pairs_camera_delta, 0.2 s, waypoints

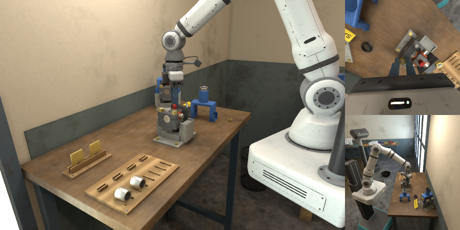R 9 -52 916, 2 93 36, 17 35 -92, 17. Base. Camera 407, -2 -93 -36

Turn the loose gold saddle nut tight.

position x=+1 y=-1 z=+0 rotation rx=+0.1 ry=+0.5 rz=+0.2 grip=+15 | base forward=+0 left=+0 turn_left=+0.0
